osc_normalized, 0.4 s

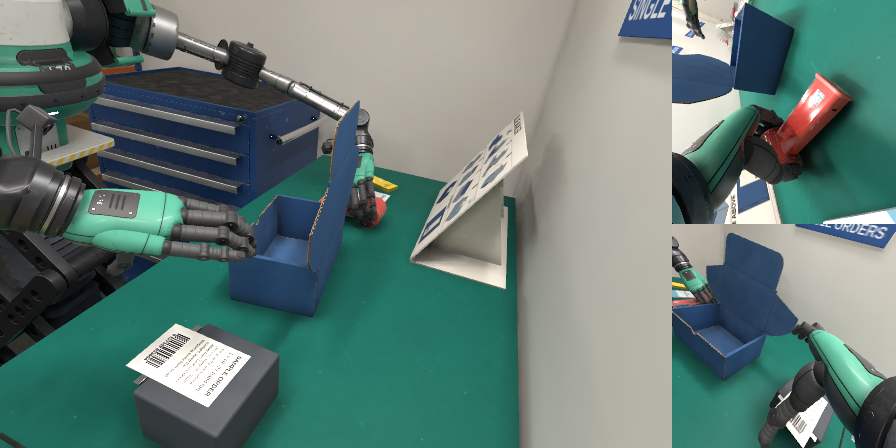R 482 -199 965, 14 42 -90, 88 37 31, 96, tips 15 -35 107, 21 128 108, 4 129 109, -12 129 105, -30 124 84. L 616 307 824, 50 -6 -87, 16 99 2, 57, tips 16 -11 125, 21 -83 126, 4 -83 125, -13 -82 121, -28 -89 109. Base. Camera 742 -534 1244, -20 85 -48, 96 28 9

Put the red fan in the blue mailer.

[0.000, 0.000, 0.000, 0.000, 0.000, 0.000, -1.00, 0.000, 0.000, 0.000, 0.000, 0.000, 0.000, 0.000, 0.000, 0.000, 0.000, 0.000, 0.000, 0.000, 0.000, 0.000, -0.010, -0.004, 0.197, 0.000, 0.001, 0.019, 0.12, 0.000, 0.000, 0.000, 0.000, 0.000, 0.000, 0.000, 0.000, 0.000, 0.000, 0.000, 0.000, -0.001, -0.013, -0.002, 0.000, 0.000, 0.000]
